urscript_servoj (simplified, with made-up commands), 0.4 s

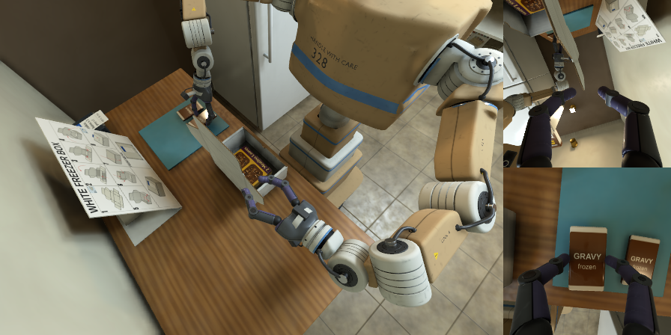R joints 111 49 -121 115 -60 -12 -121, 439 -320 881, 34 3 -94, 7 -100 0, 54, tips 0 -35 146, 0 36 146. L joints 76 32 -47 55 -70 44 -70, 530 120 1104, 8 -99 -12, 97 5 26, 34, tips 0 25 146, 0 -25 146. Torso joints 468. Base. Camera 634 281 1574, -25 -39 -89, -75 66 -8
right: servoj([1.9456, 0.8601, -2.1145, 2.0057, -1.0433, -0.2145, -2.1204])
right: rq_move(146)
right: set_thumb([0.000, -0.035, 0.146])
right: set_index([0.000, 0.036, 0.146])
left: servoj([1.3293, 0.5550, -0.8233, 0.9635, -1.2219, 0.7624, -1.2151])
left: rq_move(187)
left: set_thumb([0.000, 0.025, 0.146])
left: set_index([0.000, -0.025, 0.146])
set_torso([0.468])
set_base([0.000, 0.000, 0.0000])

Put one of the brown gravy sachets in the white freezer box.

right: servoj([2.0902, 0.7602, -2.0549, 2.0447, -1.1565, -0.0746, -1.9568])
right: rq_move(176)
right: set_thumb([0.000, -0.023, 0.144])
right: set_index([0.000, 0.019, 0.143])
left: servoj([1.3304, 0.5543, -0.8271, 0.9595, -1.2215, 0.7645, -1.2170])
left: rq_move(186)
